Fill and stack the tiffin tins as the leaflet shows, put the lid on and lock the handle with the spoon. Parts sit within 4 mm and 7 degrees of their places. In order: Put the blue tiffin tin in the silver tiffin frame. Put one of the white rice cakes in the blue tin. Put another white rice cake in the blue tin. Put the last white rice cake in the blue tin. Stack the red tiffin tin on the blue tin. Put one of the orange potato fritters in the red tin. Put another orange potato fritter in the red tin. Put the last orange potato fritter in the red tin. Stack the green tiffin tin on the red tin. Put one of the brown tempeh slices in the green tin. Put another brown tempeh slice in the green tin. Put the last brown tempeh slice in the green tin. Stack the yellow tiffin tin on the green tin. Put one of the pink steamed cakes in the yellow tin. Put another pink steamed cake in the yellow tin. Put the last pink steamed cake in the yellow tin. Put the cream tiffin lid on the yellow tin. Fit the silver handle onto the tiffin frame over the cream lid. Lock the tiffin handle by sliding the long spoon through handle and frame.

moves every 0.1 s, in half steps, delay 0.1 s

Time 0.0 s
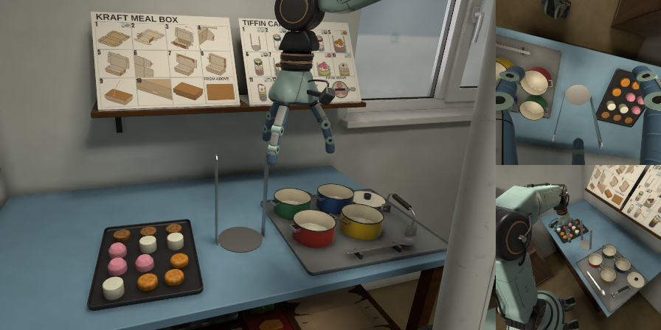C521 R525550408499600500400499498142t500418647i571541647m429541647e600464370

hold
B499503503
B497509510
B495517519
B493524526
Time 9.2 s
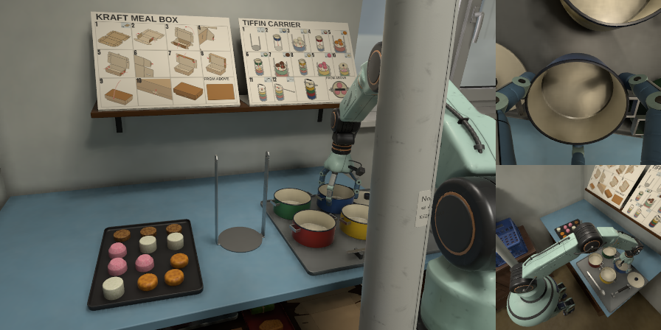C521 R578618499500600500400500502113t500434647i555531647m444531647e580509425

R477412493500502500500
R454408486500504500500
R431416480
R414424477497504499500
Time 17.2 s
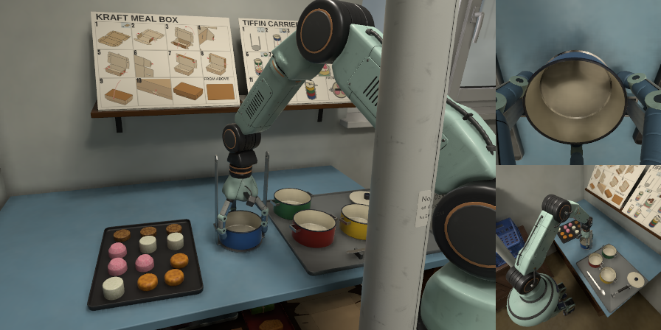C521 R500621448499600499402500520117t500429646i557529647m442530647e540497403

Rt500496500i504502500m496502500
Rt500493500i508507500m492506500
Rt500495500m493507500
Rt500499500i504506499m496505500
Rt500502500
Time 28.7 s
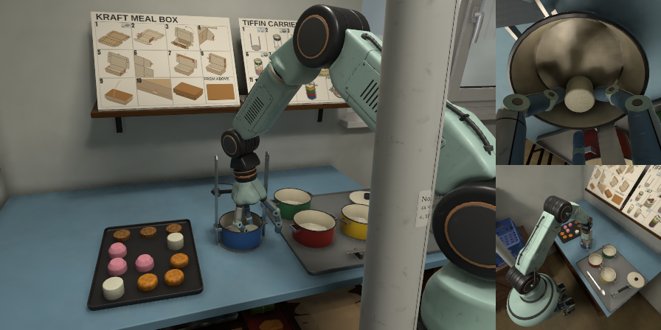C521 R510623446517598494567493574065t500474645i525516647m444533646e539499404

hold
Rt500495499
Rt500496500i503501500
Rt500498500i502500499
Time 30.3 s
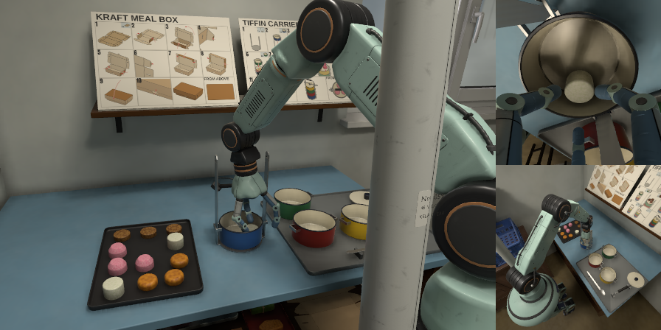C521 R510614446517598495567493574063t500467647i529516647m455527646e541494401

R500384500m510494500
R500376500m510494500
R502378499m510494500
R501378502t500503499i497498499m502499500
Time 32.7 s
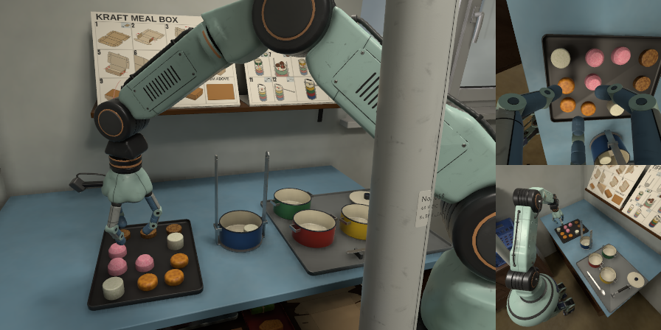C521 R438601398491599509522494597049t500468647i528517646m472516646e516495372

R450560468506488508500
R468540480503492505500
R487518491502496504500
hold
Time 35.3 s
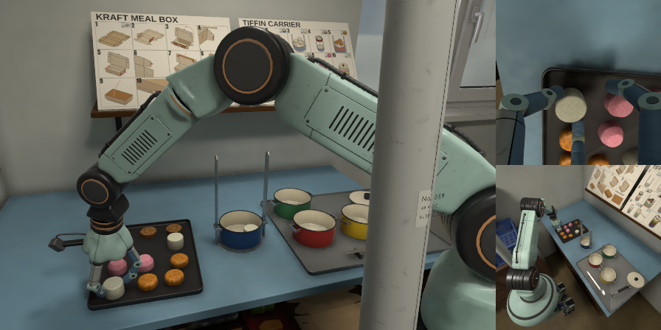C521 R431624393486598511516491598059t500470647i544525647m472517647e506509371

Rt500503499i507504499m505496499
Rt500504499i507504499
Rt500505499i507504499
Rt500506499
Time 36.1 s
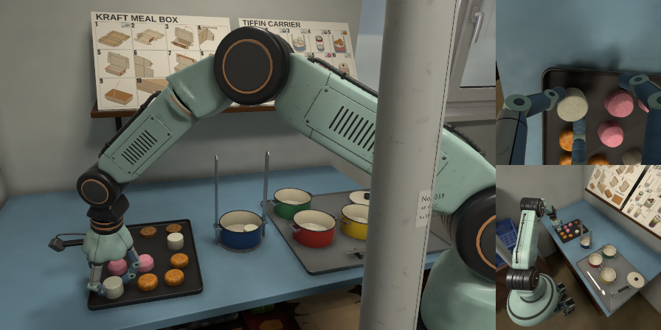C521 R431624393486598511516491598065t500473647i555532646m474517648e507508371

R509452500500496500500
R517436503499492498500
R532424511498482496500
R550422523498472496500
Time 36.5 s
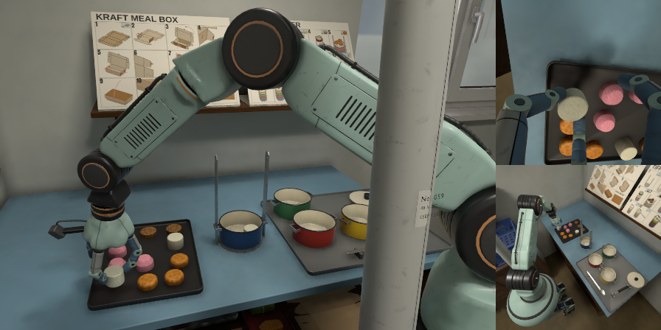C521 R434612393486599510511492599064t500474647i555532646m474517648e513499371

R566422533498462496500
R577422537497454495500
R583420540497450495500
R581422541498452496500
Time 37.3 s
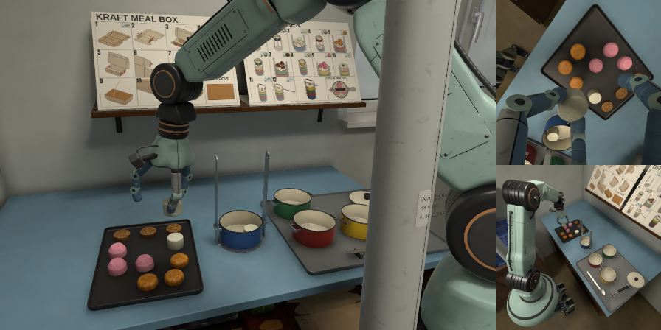C521 R466578410487599499446493584064t500474647i555532646m474516648e544473374

R581422541497452499500
R580424542497450499500
R573434552498450501500
R565446567498450501500
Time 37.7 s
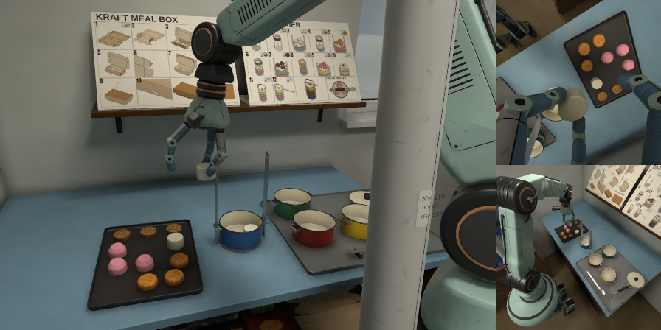C521 R483561419487599493419494559064t500474647i555532646m474516648e556468373

R551468584496452502500
R536486591496456502500
R523498577498468501500
R513500551501478502500
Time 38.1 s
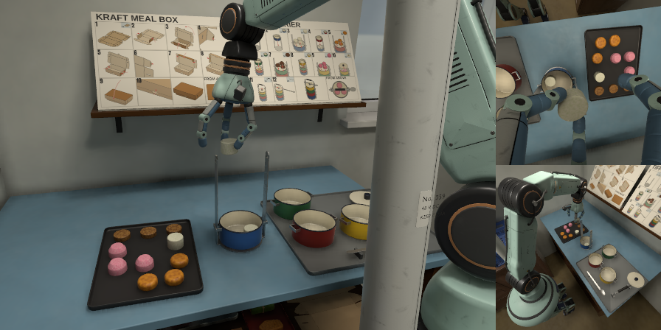C521 R493555436489598487405493529064t500474647i555532646m474516648e555472382

R507500523
hold
hold
hold
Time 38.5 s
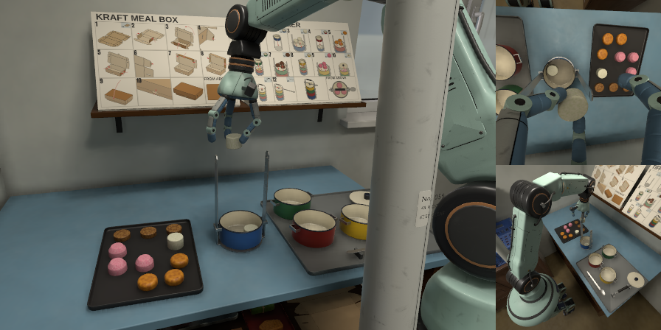C521 R494555441489598487403492522064t500474647i555532646m474516648e555473384

R500524500
R500550500
R500572500499498498500
R501586502
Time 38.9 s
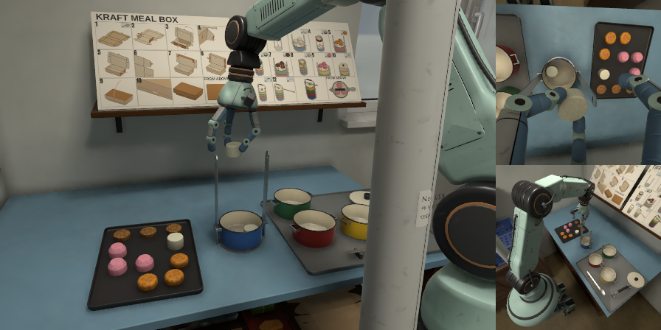C521 R494565441489599487403493522064t500474647i555532646m474516648e553475386

R501592502
R502590499500500500500
R502590499
R502590499499500498500
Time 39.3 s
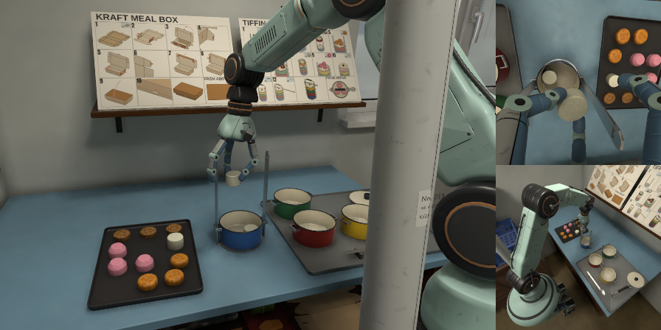C521 R495585441490598486403493522064t500474647i555532646m474516648e549481392

R501592502
R501592502
R502590499500500500500
R502582499
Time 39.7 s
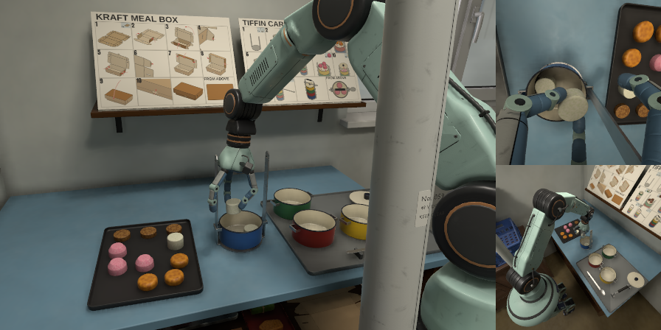C521 R495605441491598485402494521064t500474647i555532646m474516648e544489398

R499570498
R499556498500500500500
R499544498
R499536498
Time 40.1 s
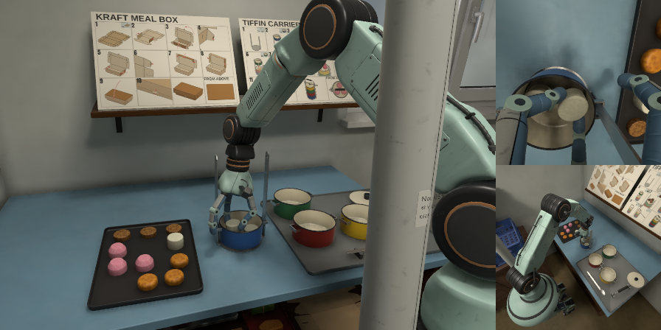C521 R495618441491598485402495521064t500474647i555532646m474516648e540496403

R499526498
R499516498
R499508498
hold
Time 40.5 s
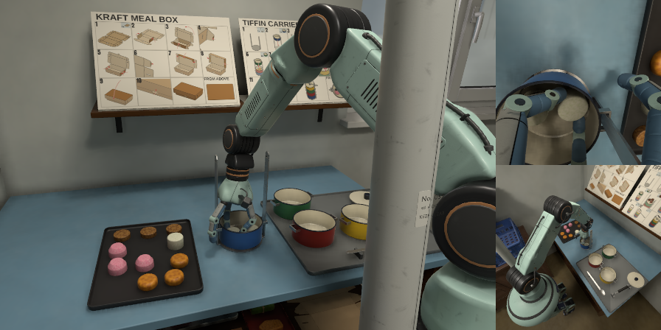C521 R494622441491598485402495521064t500474647i555532646m474516648e539498404

hold
Rt500494500i502501501m497502500
Rt500495499m496503500
Rm495503500
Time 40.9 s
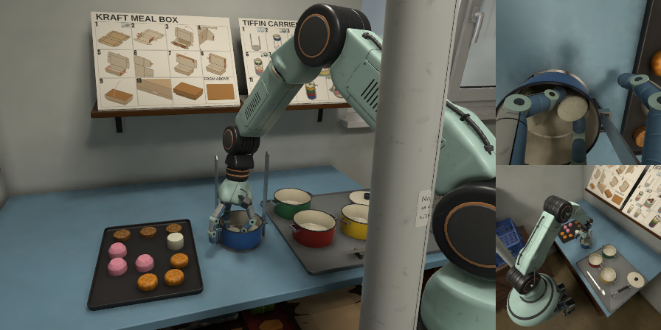C521 R494622441491598485402495521069t500470646i557533647m473517648e539498404

R502502499t500496500m498501500
Rt500498501m500499500
R500500500
Rm501499499
Rm500499499
hold
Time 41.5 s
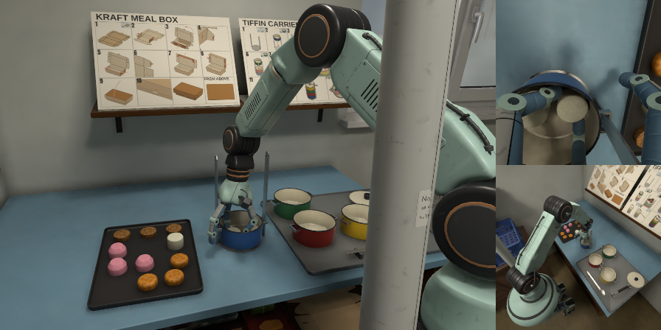C521 R494622440491598485402495521072t500467647i557533647m471517647e539498404

hold
R501482502t500499500i491495500
R501458502
R500426500i491495500
R500400500i491495500
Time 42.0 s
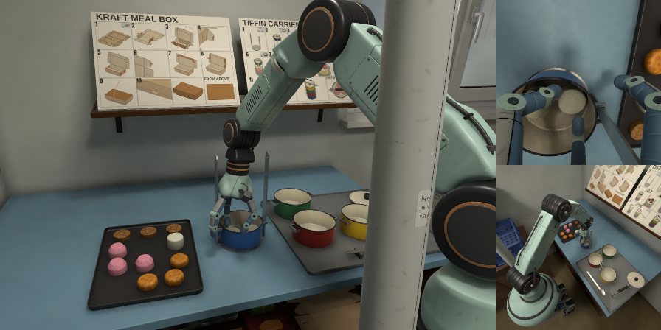C521 R495613441491598485402494521067t500467647i549528647m471517647e542493401

R500384500i490495500
R500380500i490494500
R500376500i490494500
R500376500i490494500
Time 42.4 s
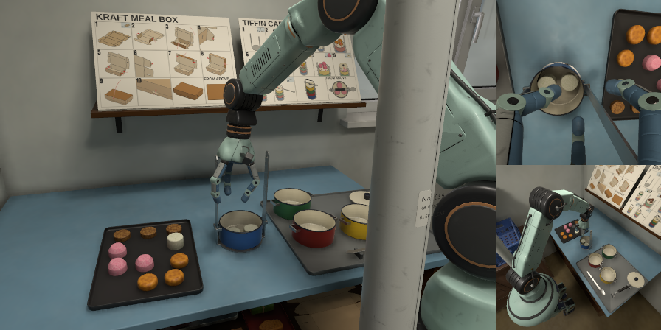C521 R495587441491598485403494522058t500467647i538522647m471517647e548482392

R500378500t500501499i499499499m502499499
R498380496t500505498i496498498m507496498
R490388483500498500500t500501500i498499500m501499500
R477398466504498498500t500504499i491495499m505497499
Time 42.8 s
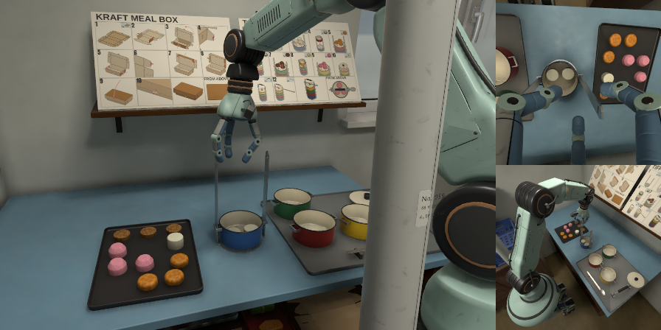C521 R494561439491599486402494521049t500470646i533519646m475515645e553474384

R465432454508498498500t500507498i487493497m508495497
R455468451511498499500t500497501i497498501m497502501
R450518468511498499500i502501501
R449560491511496499500
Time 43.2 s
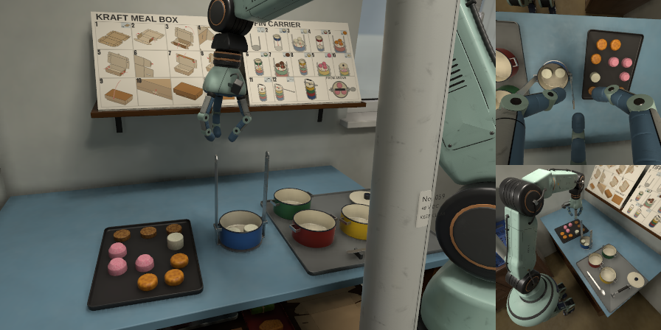C521 R485554430492599493402493519045t500469646i527515646m475515646e553471378

R447592510511496499500
R446606517513498500500
R449610518513498500500
R449610518513496500500
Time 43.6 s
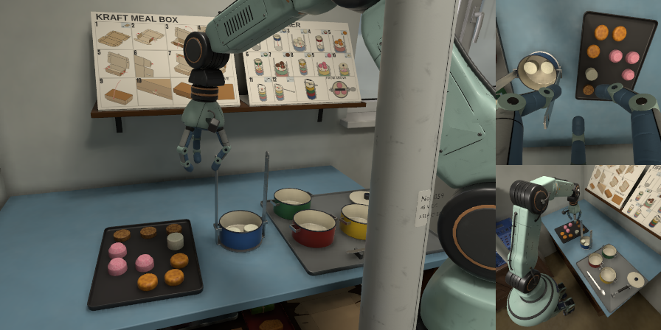C521 R474575433493600502402493516051t500466647i529517647m471517647e542479383

R448612520513496500500
R447612518513498500500
R449608519513498500500
R455598517513498500500
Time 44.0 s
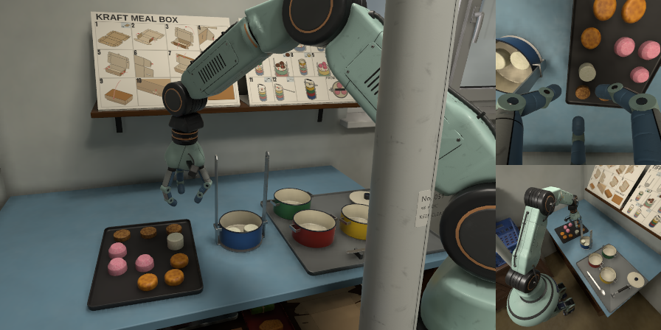C521 R462599437494599510401492513051t500466647i529517647m471517647e529493388

R464576513511498499500
R477548508507498501500
R489522505
hold
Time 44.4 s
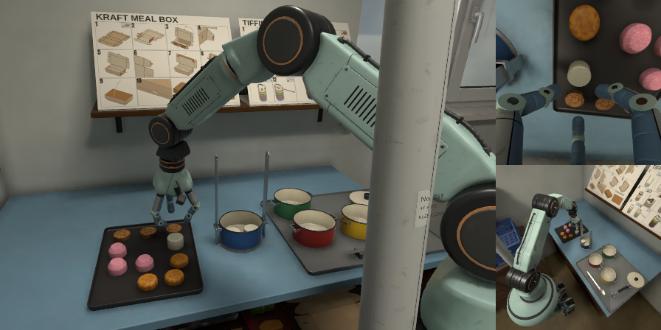C521 R457610439493599515401492512051t500466647i529517647m471517647e522501390

R500502500
hold
R500502500t500496500i504502500m496502500
R500512500
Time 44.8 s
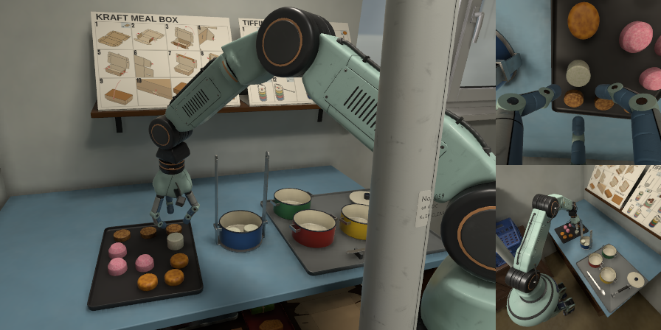C521 R457611439493599516401491511052t500466647i530517647m471517647e522501390

R500524500m496502500
R500534500
R500534500
R500536500500502500500
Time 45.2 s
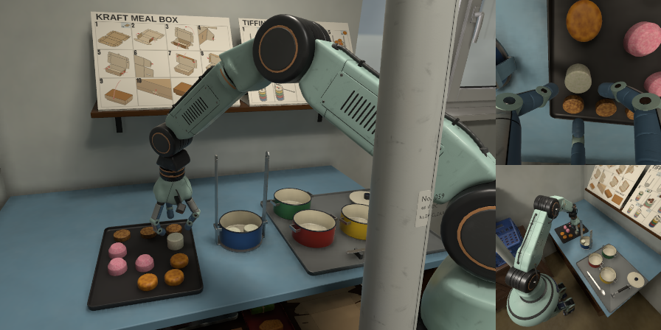C521 R457617439493599516401491511060t500462647i533519647m467519647e521505391

R500534500
R500528500
R500520500
R500512500
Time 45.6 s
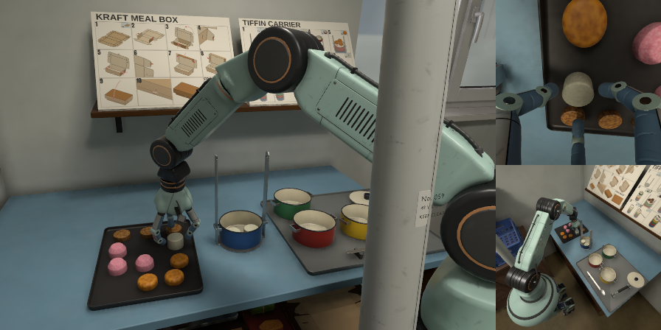C521 R457623439493599516401491512060t500462647i533519647m467519647e519508393

hold
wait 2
Rt500507500i497498501m493504501
hold
Rt500507500i496498501m493504501
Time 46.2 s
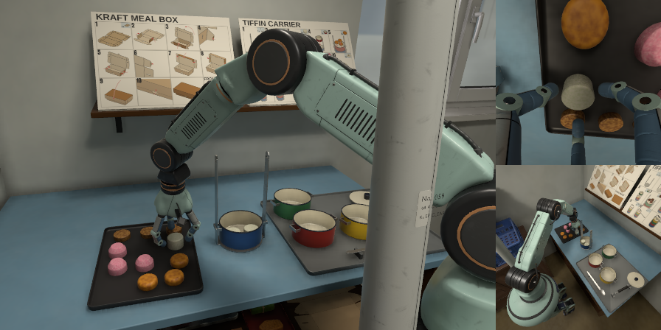C521 R457624439493599516401491512059t500466647i532518647m464520647e519509393

Rt500504499i495498500m493504500
Rt500503500i495497500m493504500
Ri495497500m493504500
Rt500502500i495497499m493504500
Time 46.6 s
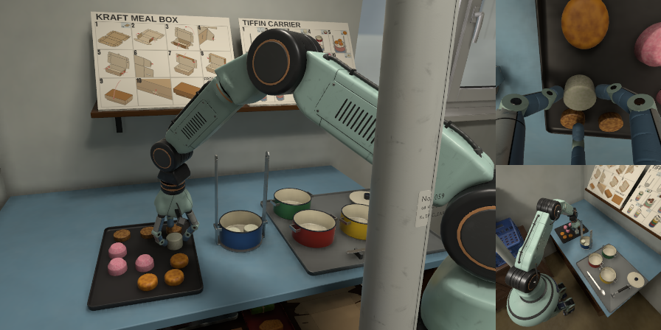C521 R457624439493599516401491512059t500471647i528516648m456525648e519509393

Rt500503500i495497499m493504500
Rt500504499m493504500
Rt500504498m493504499
Rt500504498m494504499
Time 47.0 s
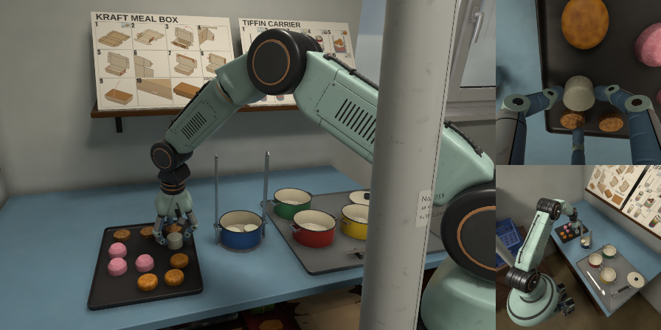C521 R457624439493599516401491512063t500471647i525516648m448530648e519509393

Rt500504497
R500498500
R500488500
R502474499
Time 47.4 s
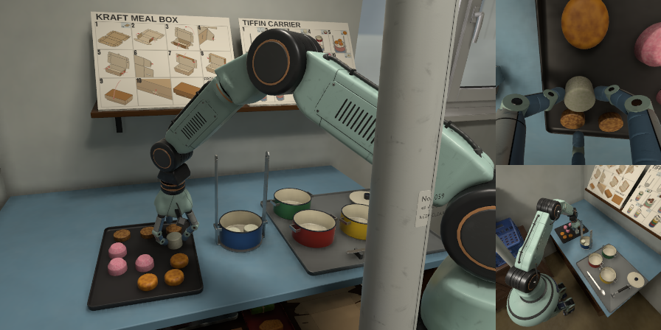C521 R457624439493599516401491512065t500473645i525516648m444533647e519508392

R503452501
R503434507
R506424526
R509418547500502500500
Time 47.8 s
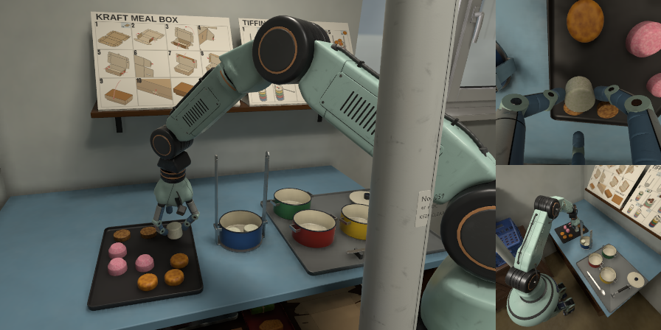C521 R457612440493599516401491512065t500474645i525516648m444533647e523502391

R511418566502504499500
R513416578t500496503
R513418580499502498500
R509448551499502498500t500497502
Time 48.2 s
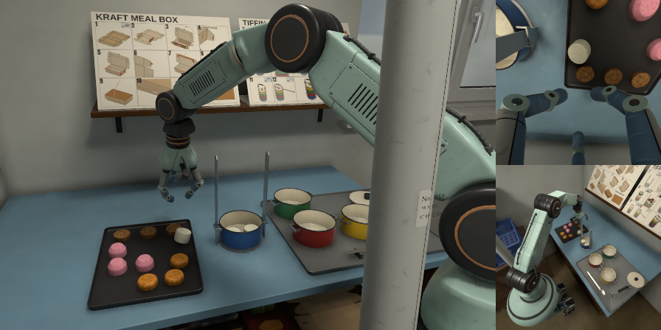C521 R460594455494598517401491514063t500473646i523513647m444533647e527501395

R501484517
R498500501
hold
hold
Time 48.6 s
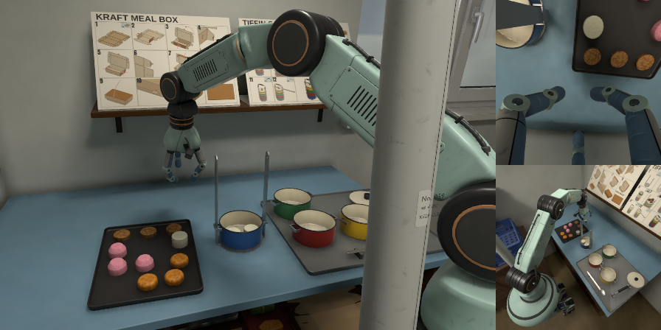C521 R460590459494599516401492515064t500472647i523513647m443533647e527502396

R500512491500510500500t500494500i506503500m510494501
R501526478500524500500t500490500i510506500m524486500
R499544461498542501500
R498558450498558501500
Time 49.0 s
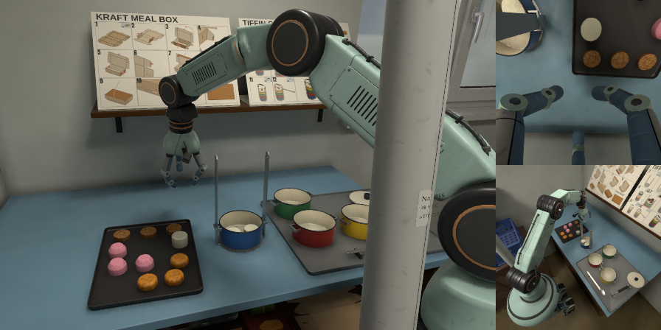C521 R460593456496599517404492527063t500465647i528517647m457525648e526502394

R500568443500566500500
R500566445502562499500
R500548458502548499500
R500530471503532501500
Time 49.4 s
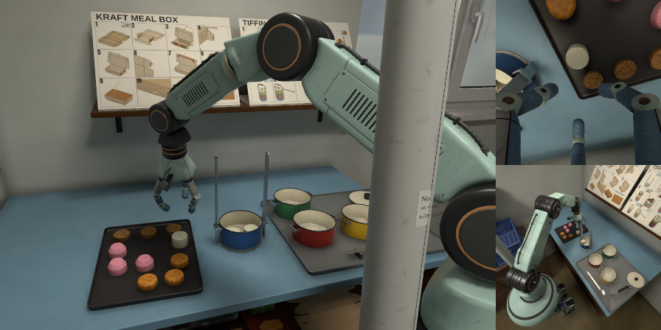C521 R461607444504599517426492566060t500462647i532519647m467519647e521504391

R500516487500518500500
R500506496
R500500500500500500500
hold
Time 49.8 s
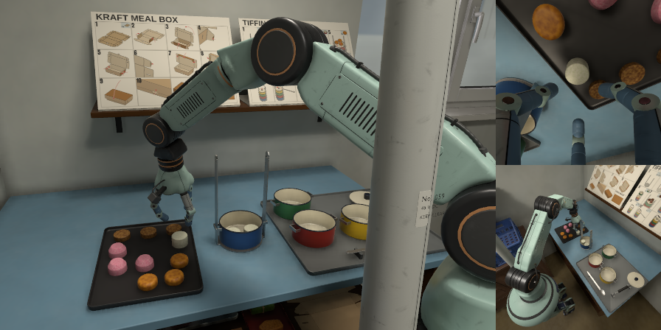C521 R461610442506598516434491574060t500462647i532519647m467519647e520505391

hold
R501512497
R501526497
R501534497
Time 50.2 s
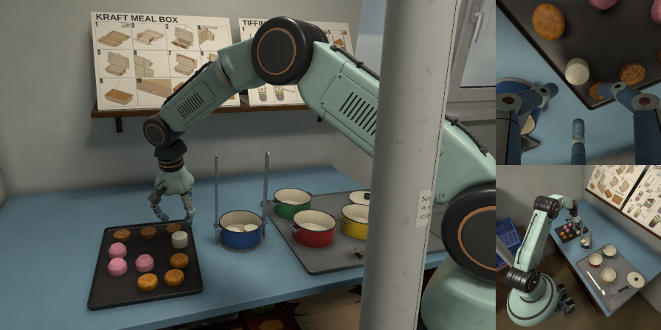C521 R461612441506598517433491574060t500462647i532519647m467519647e520506391

R501536497
R501538497
R499534498
R500528500
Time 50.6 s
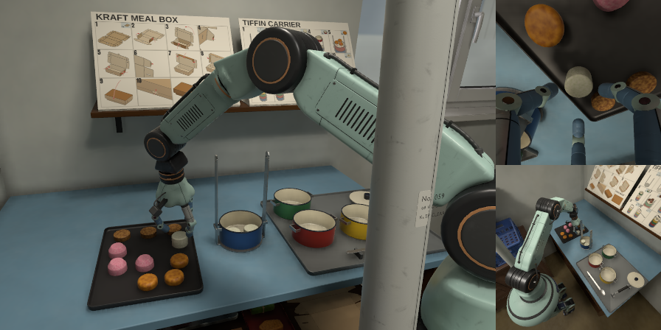C521 R461620441506598517433491574060t500462647i532519647m467519647e518510392

R500522500
R498512501
hold
hold
